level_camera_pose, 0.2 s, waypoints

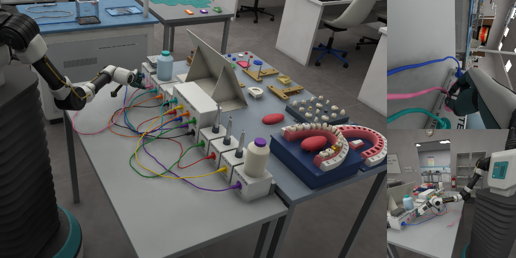R -171 973 1758, 69 62 38, -48 0 88, 0, tips 16 38 123, 16 55 124, 7 44 68, -10 40 60, -21 40 54. Base. Camera 1022, 5 57 82, 100 -9 0
R457743690569562538452500588000t500500500i500500500m500500500r500500500l500500500 B500500500

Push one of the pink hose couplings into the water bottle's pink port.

R459742690569562538452500588000t503524489i505478489m500500497r500501498l500500499
